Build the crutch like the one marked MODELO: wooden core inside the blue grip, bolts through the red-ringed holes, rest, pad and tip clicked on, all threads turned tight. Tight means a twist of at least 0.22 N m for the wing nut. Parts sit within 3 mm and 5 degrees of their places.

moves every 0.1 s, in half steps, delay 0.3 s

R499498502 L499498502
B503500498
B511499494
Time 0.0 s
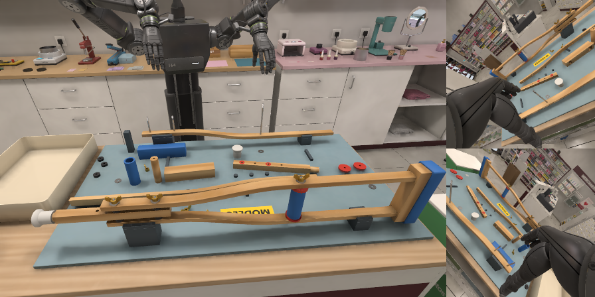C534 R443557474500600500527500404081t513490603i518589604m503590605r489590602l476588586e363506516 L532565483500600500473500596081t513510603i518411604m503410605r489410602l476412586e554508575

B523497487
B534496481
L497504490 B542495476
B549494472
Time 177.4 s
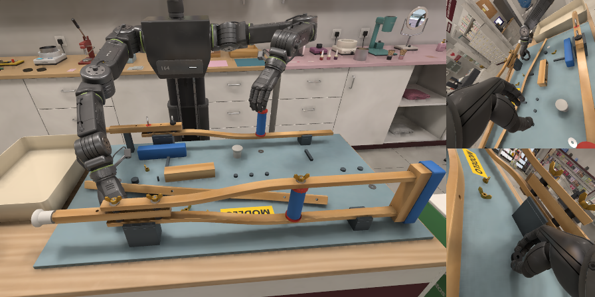C534 R431631366501600500557500418015t513527604i520554605m505555605r492534552l482534546e395566452 L528582435499600500565500576031t513483605i518439605m504439606r490439603l477437592e579537518

R498474506t500506498i500496499m500496499
R498454510498498499500
R497434525498492499500e435444498
R497422544500486500500r500501499
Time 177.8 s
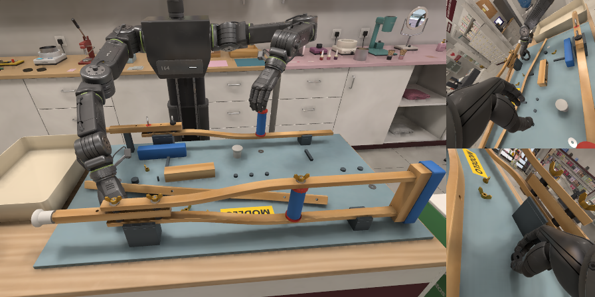C534 R431631366500600500557500418016t513526604i519554605m505555605r492534549l482534544e395566452 L528582435499600500565500576031t513483605i518439605m504439606r490439603l477437592e579537518

R496410564500480500500t500508498
R495400577500476500500t501509497i499496499m500495498r500501499
R495392583500472500500
R496390586503470499500t501510497i499495499m500494498e423432530
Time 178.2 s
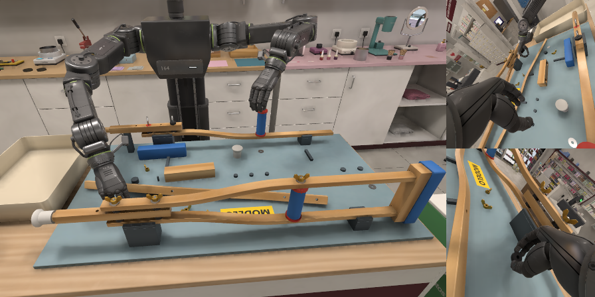C534 R431620370500600499561499421015t513526604i520554605m505555605r492535548l482535543e385558452 L528582435499600500565500576031t513483605i518439605m504439606r490439603l477437592e579537518

R496396592503468499500
R495408600503464499500
R497432614502460501500
R495454624502456501500
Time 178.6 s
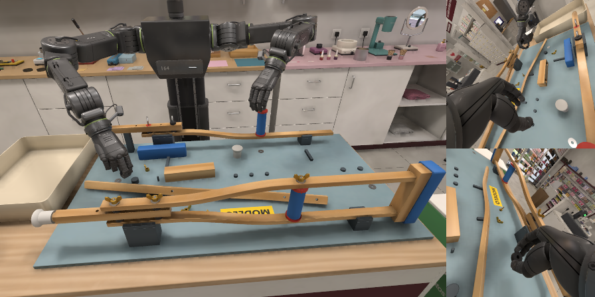C534 R431603383500600499572499431015t513527604i520554605m505554605r492536548l482535543e370545455 L528582435499600500565500576031t513483605i518439605m504439606r490439603l477437592e579537518

R495478630502452501500e438496541
R496490633503452499500e443504541
R496496633503452499500e450504539
R498498633503452499500e451508540
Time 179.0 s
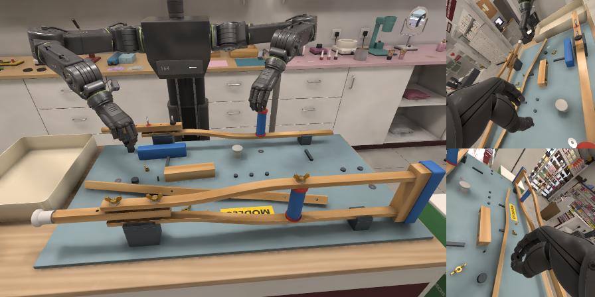C534 R431592402500600499586500449015t513527604i520553605m505554605r492536548l482535543e357538462 L528582435499600500565500576031t513483605i518439605m504439606r490439603l477437592e579537518

R496498635503452499500e459510536
R496498633503452499500e464508534
R495498624502456501500
R496500609502460501500
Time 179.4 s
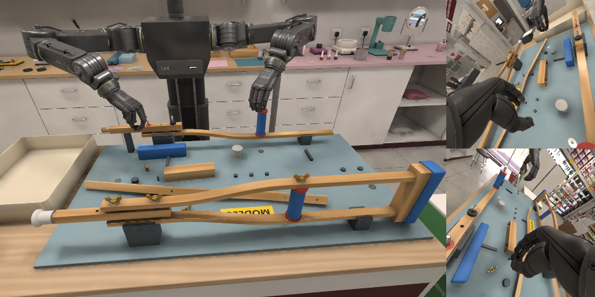C534 R430591424500600499597500475015t513527604i520553605m505554605r492536548l482535543e348539470 L528582435499600500565500576031t513483605i518439605m504439606r490439603l477437592e579537518

R498500589502468501500
R499500566503476499500
R499500538503486499500
Rt500507498i500496499m500496498
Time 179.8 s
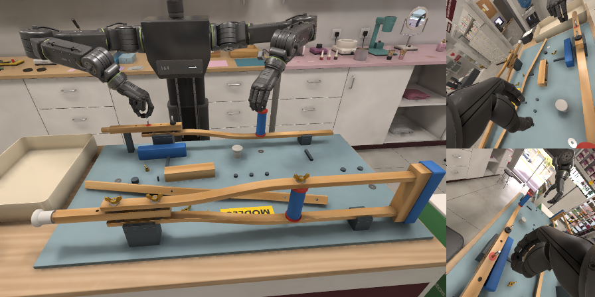C534 R430591444500600499600500499015t513527604i520553605m505554605r492536548l482535543e342540476 L528582435499600500565500576031t513483605i518439605m504439606r490439603l477437592e579537518

Rt500506499i500497499
hold
R499498502m500496499
hold
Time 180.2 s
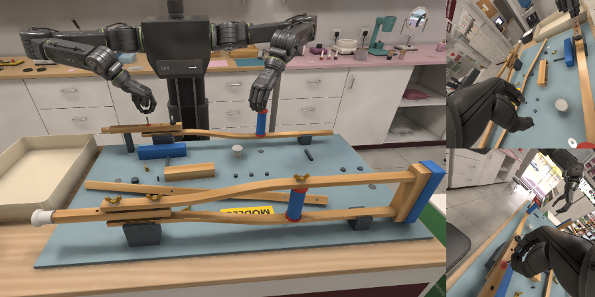C534 R430591450501600500600499508015t513527604i520553605m505554605r492536548l482535543e340541478 L528582435499600500565500576031t513483605i518439605m504439606r490439603l477437592e579537518

R497506501
R497516501
R496520501
R498518499
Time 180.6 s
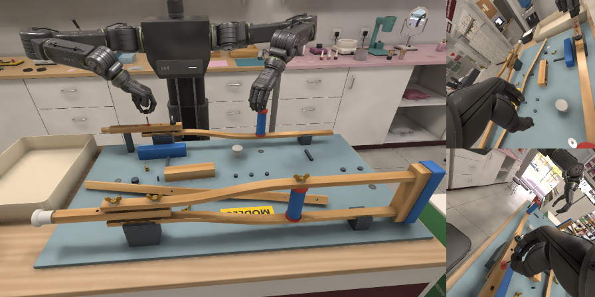C534 R430591450501600501600499508015t513526604i520553605m505554605r492536548l482535543e340541477 L528582435499600500565500576031t513483605i518439605m504439606r490439603l477437592e579537518

R498512499
R499512502
R499518504
R499528504
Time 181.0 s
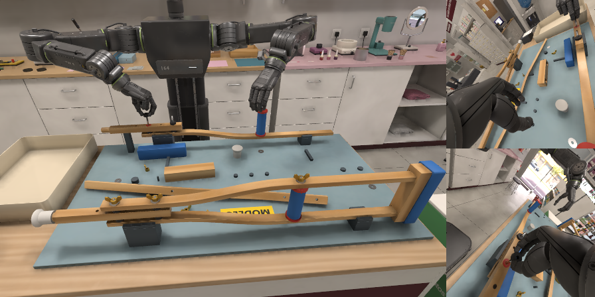C534 R430595450501600501600499508015t513526604i520553605m505554605r492536548l482535543e340542477 L528582435499600500565500576031t513483605i518439605m504439606r490439603l477437592e579537518

R499534502
R499534502
R499528502e506502494
R499522502e504500495
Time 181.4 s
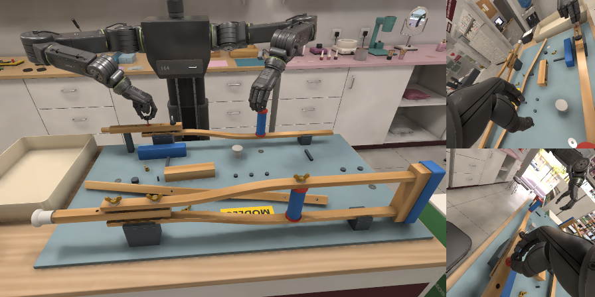C534 R430598450501600501600499508015t513526604i520553605m505554605r492536548l482535543e340543477 L528582435499600500565500576031t513483605i518439605m504439606r490439603l477437592e579537518

R499512502e501500498
hold
hold
hold
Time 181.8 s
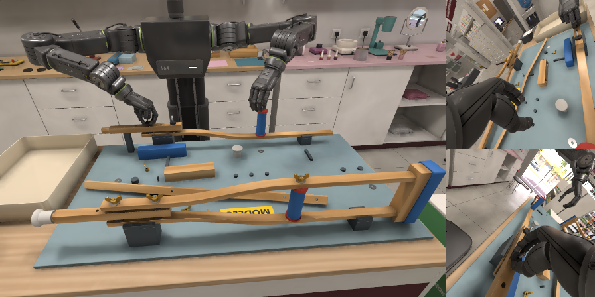C534 R430603450501600501600499508015t513526604i520553605m505554605r492536548l482535543e341544476 L528582435499600500565500576031t513483605i518439605m504439606r490439603l477437592e579537518

hold
Rt500505499i500498500m500498499
Rt500501500i500499500m500499500
Rt500499500i500501500m500501500
Rt500498500i500502500m500501500
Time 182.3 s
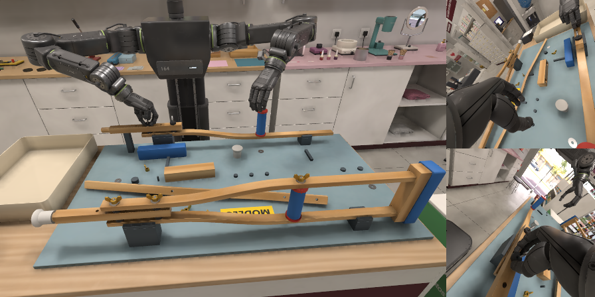C534 R430603450501600501600499508015t513526604i520553605m505554605r492536548l482535543e341545476 L528582435499600500565500576031t513483605i518439605m504439606r490439603l477437592e579538518

Rt500498500i500502500m500502500
Rt500497500i500503500m500503500
Rt500494500i500504500m500505500r500500501l500500501
Rt500494500i500504500m500503500r500499504l500499503
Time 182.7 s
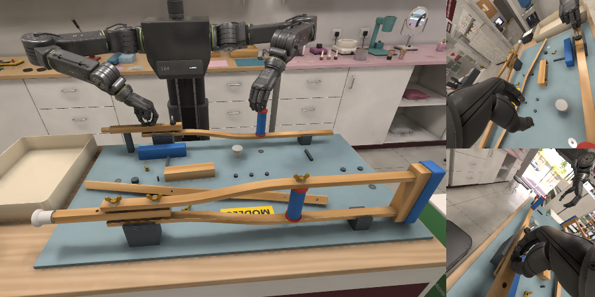C534 R430603450501600501600499508019t513524605i520555605m506556605r492536548l482535543e341545476 L528582435499600500565500576031t513483605i518439605m504439606r490439603l477437592e579538518

Rt500496500r500499503
R499500502t500499500r500497503l501499504
R499498502r500498503l501499503
R499492502l500499503
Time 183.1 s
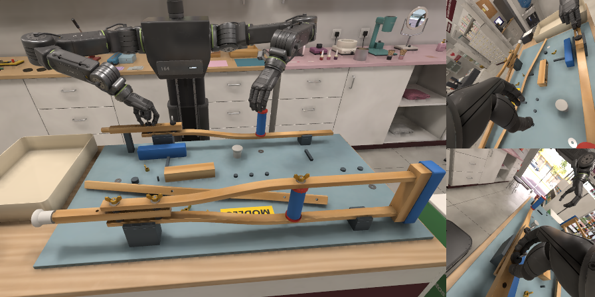C534 R430603450501600501600499508028t512519605i520559605m506560605r492535550l482534545e341545476 L528582435499600500565500576031t513483605i518439605m504439606r490439603l477437592e579538518

R499480502r500500502
R499464504
R499450504r500500501l500500501
R499444502r500501501
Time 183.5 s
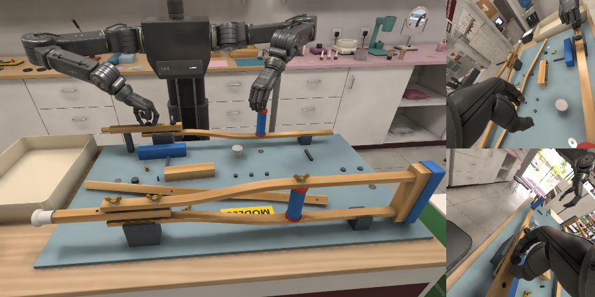C534 R430603450501600501600499508029t512518605i520560605m506560605r492533553l482533549e341545476 L528582435499600500565500576031t513483605i518439605m504439606r490439603l477437592e579538518

R499450502
R499466502r500501501
hold
hold
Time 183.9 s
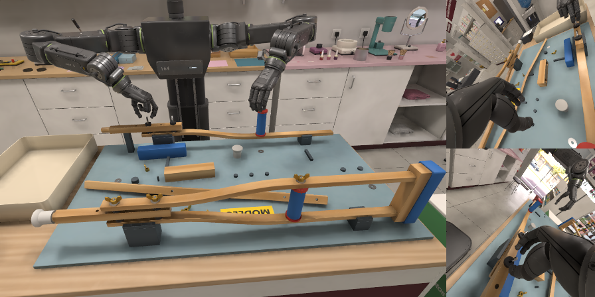C534 R430595450501600500600499508029t512518605i520560605m506560605r492533555l482533550e340542477 L528582435499600500565500576031t513483605i518439605m504439606r490439603l477437592e579538518

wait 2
R499494502e503490497 L499494502e499490496
R499484502e503480497 L499484502e499478497
R499468502e503464497 L499468502e499464497
R499454502e501456498 L499452504e499456497
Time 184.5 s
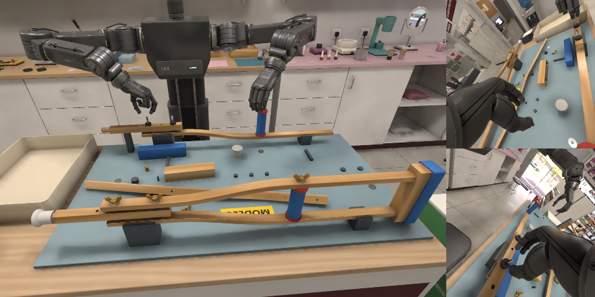C534 R430592450501600501600499508029t512518605i520560605m506560605r492534555l482533550e340541478 L528582435499600500565500576031t513483605i518439605m504439606r490439603l477437592e579538518

R499438502e501446498 L497436503e499446497
R499434502e501442498 L499432504e499442496
R499434502e501442498 L499434502e499440496
R499440502e501442498 L499440502e499440496
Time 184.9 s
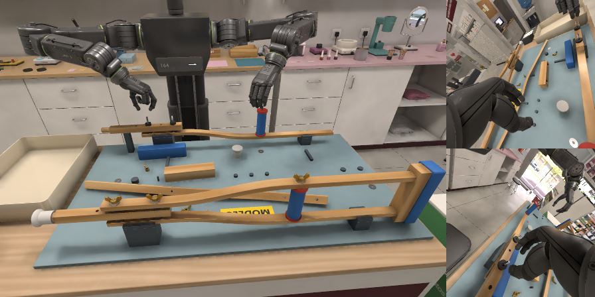C534 R430588450501600501600499508029t512518605i520560605m506560605r492534555l482533550e340536478 L528577435499600500565500576031t513483605i518439605m504439606r490439603l477437592e579533518

R499442504e501442498 L499442502e499440496
R499442504e501442498 L499442502e499440497
R497442503e501442498 L499442504e499442497
R497442501e501442498 L499442504e499442497
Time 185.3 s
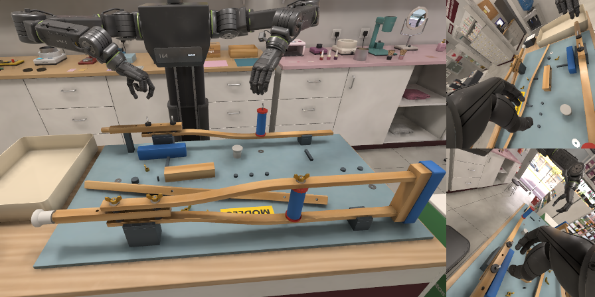C534 R430577450501600501600499508029t512518605i520560605m506560605r492534555l482533550e340526478 L528566435499600500565500576031t513483605i518439605m504439606r490439603l477437592e578523518

R499442502e503442499 L497442503e499442496
R499444502e503444497 L499444502e499442496
R499452502e503448497 L499452502e499444496
R499466502e501460496 L499466502e499456497
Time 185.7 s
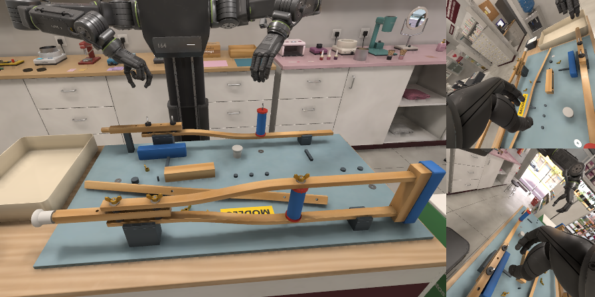C534 R430567450501600501600499508029t512518605i520560605m506560605r492534555l482533550e340516478 L528556435499600500565500576031t513483605i518439605m504439606r490439603l477437592e579513518

hold
hold
hold
hold
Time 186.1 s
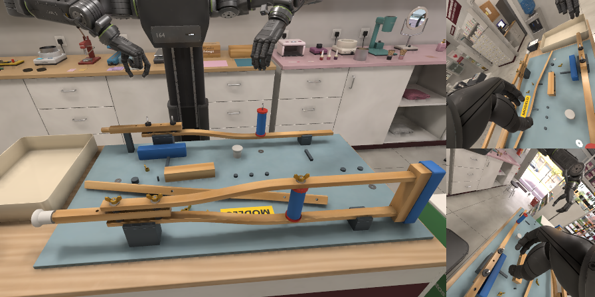C534 R430558450501600501600499508029t512518605i520560605m506560605r492534555l482533550e340507478 L528548435499600500565500576031t513483605i518439605m504439606r490439603l477437592e579504518

B500504500
R499498504 B500513500
B500525499
B500537499
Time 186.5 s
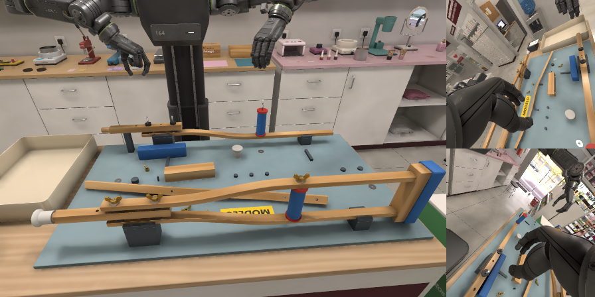C534 R430558450501600501600499508029t512518605i520560605m506560605r492534555l482533550e340506477 L528548435499600500565500576031t513483605i518439605m504439606r490439603l477437592e579503518

B500547500
B500554500
B500559499
B500561499
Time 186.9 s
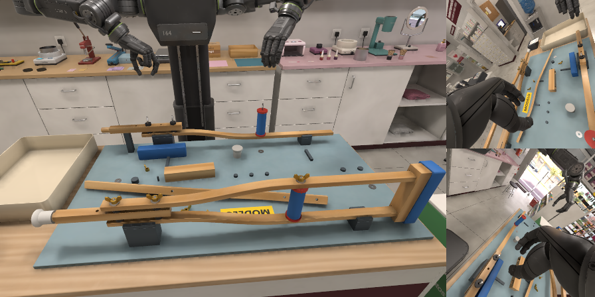C534 R440558451501600501600499507029t512518605i520560605m506560605r492534555l482533550e349506478 L538547436500600500565500576031t513483605i518439605m504439606r490439603l477437592e587503518

B499560500
B499555500
B500549499
B500541499
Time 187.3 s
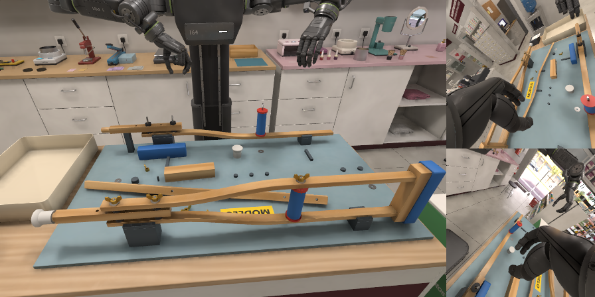C534 R466558453500600501600499507029t512518605i520560605m506560605r492534555l482533550e372506480 L563548438499600500565500576031t513483605i518439605m504439606r490439603l477437592e611503520

B500531500
B500519500
hold
hold
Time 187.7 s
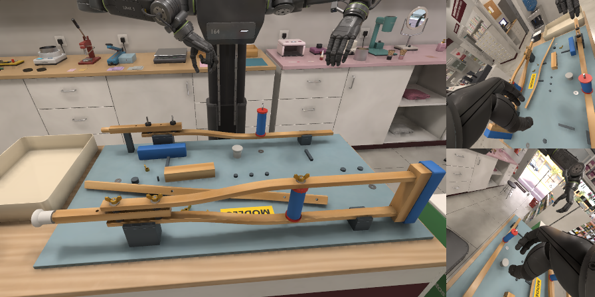C534 R485558455500600501600500507029t512518605i520560605m506560605r492534555l482533550e393506482 L583548439499600500565500576031t513483605i518439605m504439606r490439603l477437592e632503521

hold
hold
hold
hold
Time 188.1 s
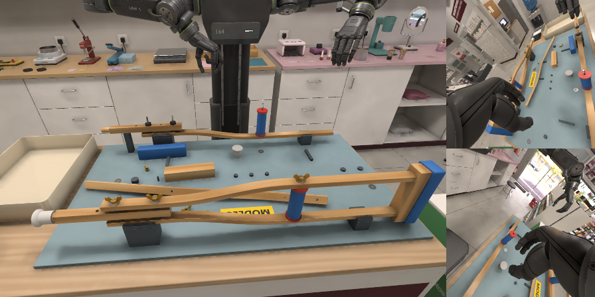C534 R487558455501600501600499507029t512518605i520560605m506560605r492534555l482533550e397507483 L585548439499600500565500576031t513483605i518439605m504439606r490439603l477437592e636503521

hold
hold
hold
hold
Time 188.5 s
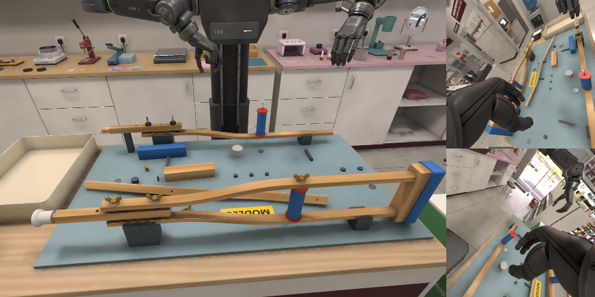C534 R488558455500600501600499507029t512518605i520560605m506560605r492534555l482533550e398506483 L585548439499600500565500576031t513483605i518439605m504439606r490439603l477437592e636503522

Rt500499500i500503500m500501500
Rt500492501i499511502m500507501r500499505l501500502
Rt500481501i498520501m499517502r499503526l501499516
Rt500475499i498521499m498524500r497529545l499512535
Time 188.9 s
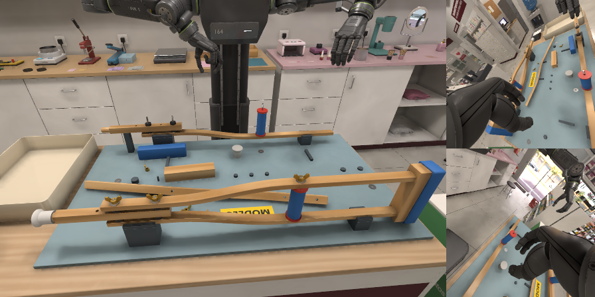C534 R487558455501600501600499507029t512518605i520560605m506560605r492534555l482533550e398506483 L585548439499600500565500576031t513483605i518439605m504439606r490439603l477437592e636503522

Rt500479498i498518497m498522499r497554539l494541537
Rr496552519l494552520
Rr501525503l495540501
Rr501511498l499519494
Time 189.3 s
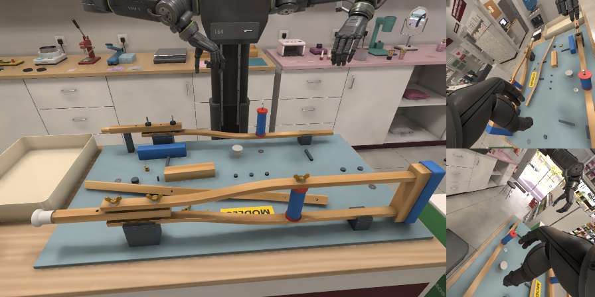C534 R487558455501600501600499507071t512497605i518581606m504580606r489546594l482536578e398506483 L585548439499600500565500576031t513483605i518439605m504439606r490439603l477437592e636503522

Rl500509496
hold
hold
hold
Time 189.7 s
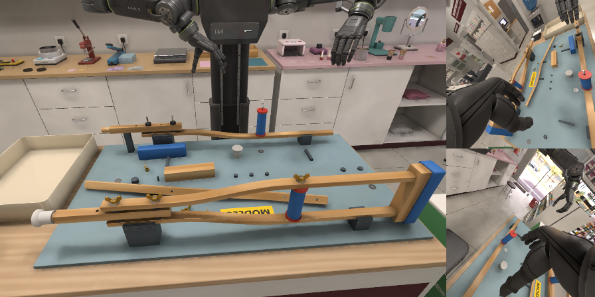C534 R487558455501600501600499507081t512490603i518589604m503589605r489587603l476585587e398506483 L585548439499600500565500576031t513483605i518439605m504439606r490439603l477437592e636503522

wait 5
R497504497499508497500t500508501i500493501m500496500r500496500l500497502
R495510490498516495500t500514501i500488501m500491500r500490500l500493504
R494518483496526492500t500515501i500486501m500488500r500488500l500491504
R492522476497534490500t500512500i500488500m500488500r500488500l500491504
R491526471496540488500t500512500i500489500m500488500r500488500l500492503
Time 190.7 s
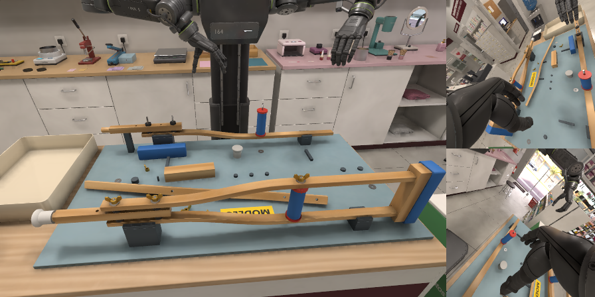C534 R487558454501600500600499505079t512494604i517584605m504587605r489587602l476587586e398506483 L585548439499600500565500576031t513483605i518439605m504439606r490439603l477437592e636503522

R490528469494544487500t500513500i500489500m500488500r500488500l500490502
R491530467494546487500t500507500i500493500m500488500r500488500l501487501
R493530468494546487500t500504500i500495500m500495500r500495500l500489500
R493528468494546487500t500502500i500496500m500495500r500495500l500497499
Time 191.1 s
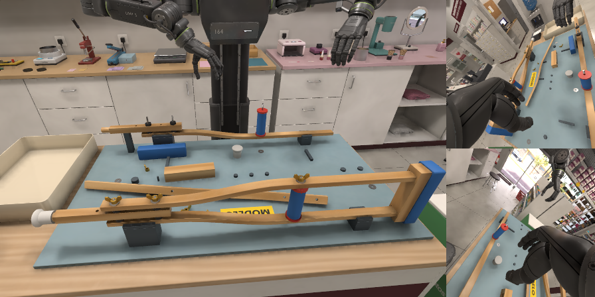C534 R486562450507600498599493485047t512510605i517568605m504572605r489571602l476575591e395508485 L585548439499600500565500576031t513483605i518439605m504439606r490439603l477437592e636503522

R492528469492546486500t501512498i500492499m500497499l500498500
R490528469492546486500t500501500i500499500m500498500r500498500
R491530467492546486500t501509498i500495499m500496499
R491530467494548487500t500496500i500503500m500499500
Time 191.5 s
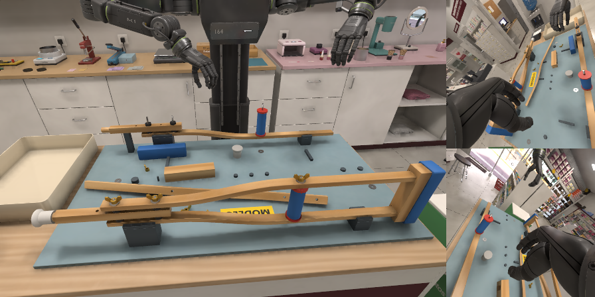C534 R485567443513599492590485460032t512517605i517561606m504562605r489563602l477564592e393511488 L585548439499600500565500576031t513483605i518439605m504439606r490439603l477437592e636503522

R491530465494548487500
R492532463494548487500t499494501
R492536459492546486500m500501500
R491540454492546486500
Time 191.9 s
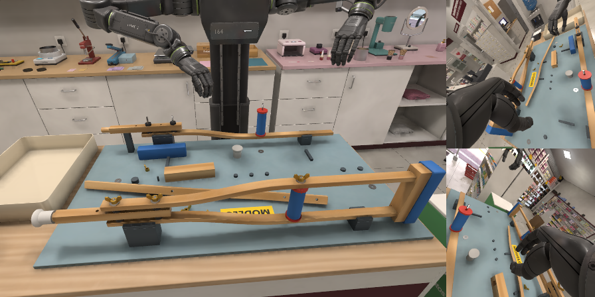C534 R484573437517597484575477437024t513522603i517559605m504559605r489561602l477563592e393517489 L585548439499600500565500576031t513483605i518439605m504439606r490439603l477437592e636503522

R489544449494546487500e523550485
R488548445494548487500e528554482
R488552440494548487500e533556480
R487556436492548486500e537560480
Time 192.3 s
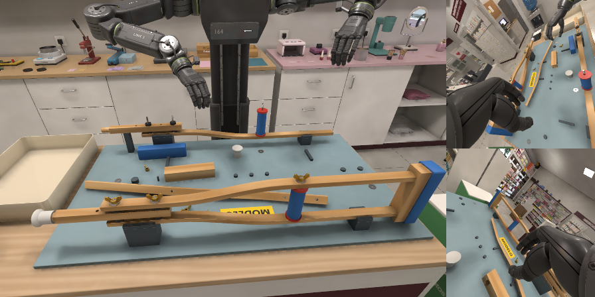C534 R483579430519595476553470421031t512518604i517561605m504560605r489561602l477563592e394526489 L585548439499600500565500576031t513483605i518439605m504439606r490439603l477437592e636503522

R487560431494548487500
R486566422494546487500
R483574413493544489500
R480582403495536492500
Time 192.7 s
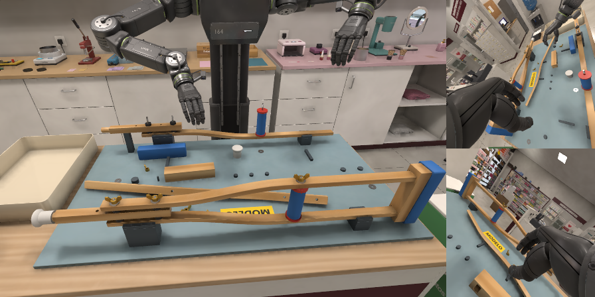C534 R481588419519593468527464411031t512518604i517561605m504561605r489561602l477563592e399535486 L585548439499600500565500576031t513483605i518439605m504439606r490439603l477437592e636503522

R479586399496528494500e570554470
R481582401498520495500e573544469
R482576410497516497500e575540470
R486562429497514497500e566534477
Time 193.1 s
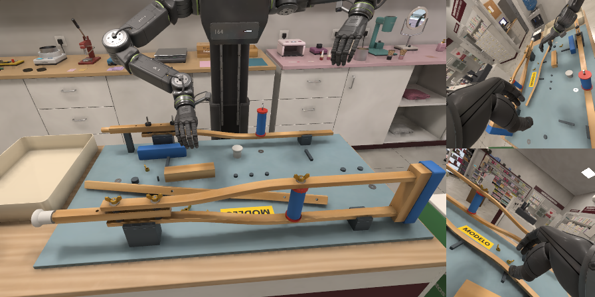C534 R478600403517591461503460408031t512518604i517561605m504561605r489561602l477563592e408545482 L585548439499600500565500576031t513483605i518439605m504439606r490439603l477437592e636503522

R488546447
R492524469498508499500
R495510485
hold
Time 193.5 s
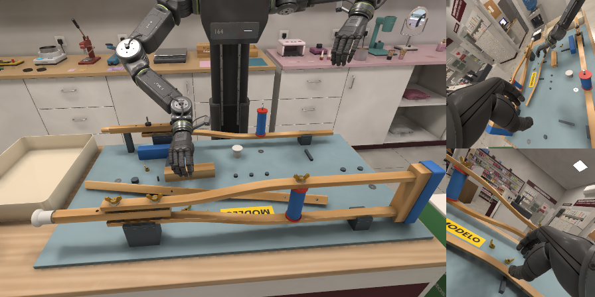C534 R475613389515590459494459409031t512518604i517561605m504561605r489561602l477563592e419552477 L585548439499600500565500576031t513483605i518439605m504439606r490439603l477437592e636503522

hold
hold
R498510506
R498524510
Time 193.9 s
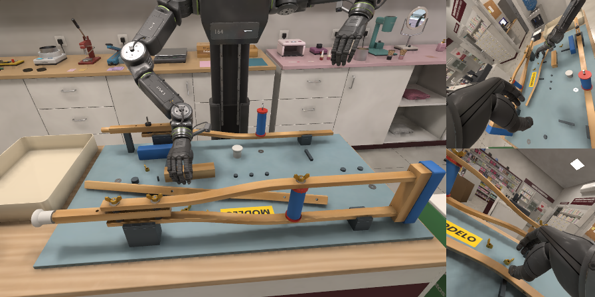C534 R474615386514590458492459409031t512518604i517561605m504561605r489561602l477563592e423554476 L585548439499600500565500576031t513483605i518439605m504439606r490439603l477437592e636503522

R500532513502500501500
R500532513
R500528506
R500524500
R500520494
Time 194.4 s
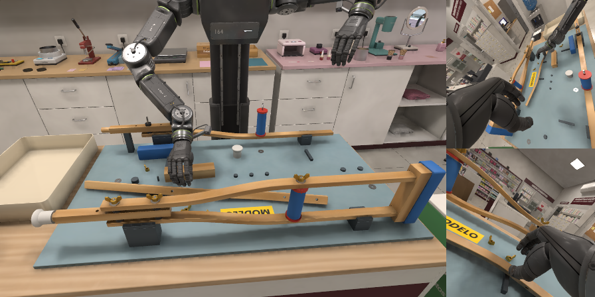C534 R474619386514590458492459409031t512518604i517561605m504561605r489561602l477563592e424556477 L585548439499600500565500576031t513483605i518439605m504439606r490439603l477437592e636503522

R503520492
R500520494
R502518494
R501512496
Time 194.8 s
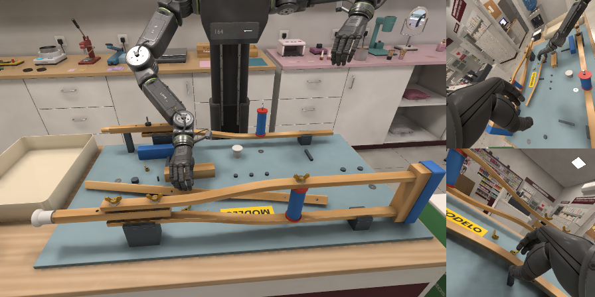C534 R475623387514590459492460409031t512518604i517561605m504561605r489561602l477563592e427558477 L585548439499600500565500576031t513483605i518439605m504439606r490439603l477437592e636503522

hold
hold
Rt500503500i500498500m500498500r500497500l500499500
Rt500508500i500492500m500492500r500492500l500493500
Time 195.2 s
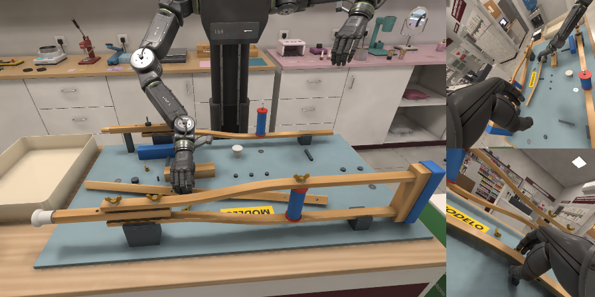C534 R475627385514590459492460409031t512518604i517561605m504561605r489561602l477563592e430560477 L585548439499600500565500576031t513483605i518439605m504439606r490439603l477437592e636503522

Rt500512500i500489500m500489500r500488500l500489500
Rt500505500i500495500m500497500r500495500l500494500
Rt502514496i500494498m500497499r500495500l500495500
Rt504530486i499485494m500492497r500496500l500496500
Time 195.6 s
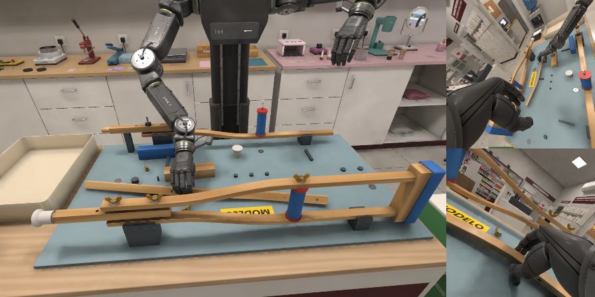C534 R475627385514590459492460409021t512522604i517556605m504556605r489556602l477559592e431560477 L585548439499600500565500576031t513483605i518439605m504439606r490439603l477437592e636503522

Rt507543471i499476488m500487494
Rt507542469i499474487m501486494r501490496
Ri500472485m501485493r502489495l500498500
Rt506540470i499471484
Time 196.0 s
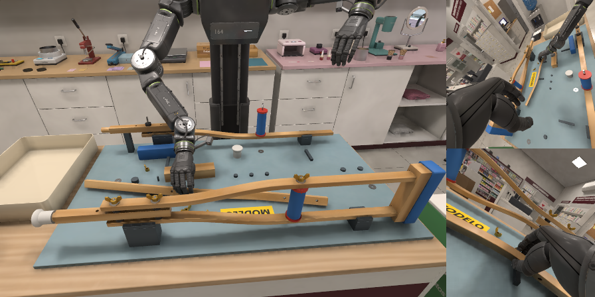C534 R475627385514590459492460409009t513531603i517552605m503552605r489551603l476551592e431560477 L585548439499600500565500576031t513483605i518439605m504439606r490439603l477437592e636503522

Ri499470484r501493497
R499498504t504538472
Rt503537474i499472485m501487493
Rt502535477i499473487m501487494r501494498
